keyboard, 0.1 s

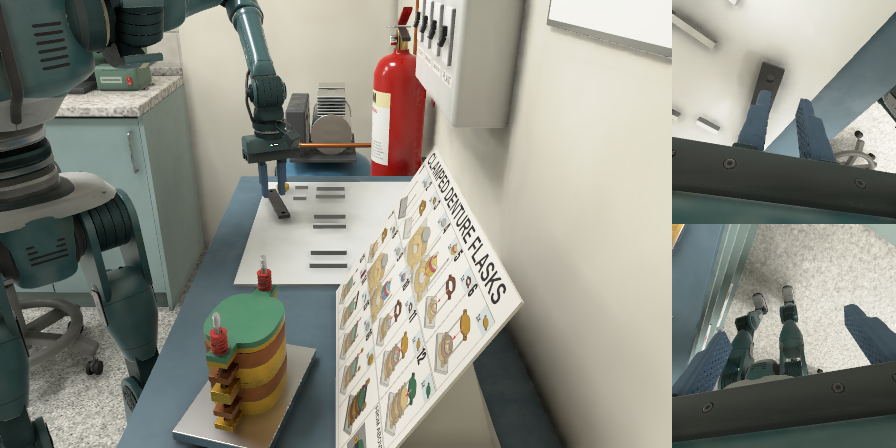R -447 122 488, 0 100 0, -76 0 -65, 110. L -135 430 1068, 1 100 -2, -91 0 -41, 26. Base. Camera 1347, 0 43 90, 100 0 0

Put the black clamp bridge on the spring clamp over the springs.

L> f3 w17 e1
